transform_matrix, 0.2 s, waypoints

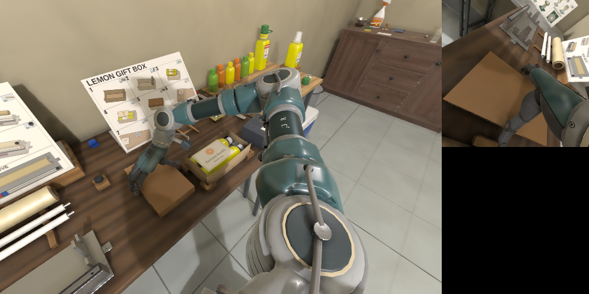R 482 -261 27, -1 -2 -100, 20 98 -2, 96, tips 15 -36 106, 21 130 107, 4 130 108, -12 131 105, -30 124 84. Base. Head -56 45. Camera 98 -72 560, 39 -58 -71, -83 -55 0
matrix: -0.980 0.198 -0.007 0.482 0.198 0.980 -0.021 -0.261 0.003 -0.022 -1.000 0.027; gripper: 0.096; thumb: 0.015 -0.036 0.106; index: 0.021 0.130 0.107; middle: 0.004 0.130 0.108; ring: -0.012 0.131 0.105; little: -0.030 0.124 0.084
base: 0.000 0.000 0.000
head: -0.983 0.790

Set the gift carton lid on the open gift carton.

matrix: -0.980 0.198 -0.005 0.482 0.198 0.980 -0.021 -0.261 0.001 -0.022 -1.000 0.020; little: -0.031 0.125 0.084
head: -0.981 0.790
